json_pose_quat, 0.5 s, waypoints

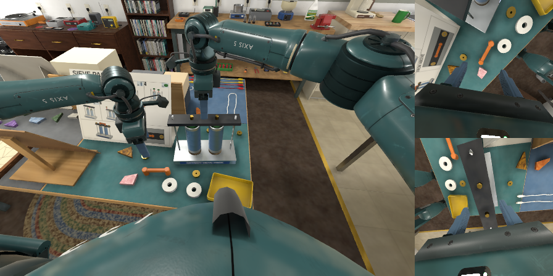R 515 59 1055, 0 -1 -100, 99 11 0, 68. L 410 235 977, 1 1 -100, -93 -36 -1, 72. Base. Head 6 49. Camera 107 8 1376, 66 7 -75, 10 -99 0
{"right": {"position": [0.515, 0.059, 1.055], "rotation": [0.002, 0.666, 0.746, -0.002], "gripper": 0.068}, "left": {"position": [0.410, 0.235, 0.977], "rotation": [0.005, -0.824, 0.567, -0.001], "gripper": 0.072}, "base": [0.000, 0.000, 0.000], "head": [0.101, 0.852]}

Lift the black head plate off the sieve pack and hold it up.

{"right": {"position": [0.515, 0.059, 1.054]}, "left": {"position": [0.394, 0.216, 1.015], "rotation": [0.003, -0.748, 0.664, 0.000]}}
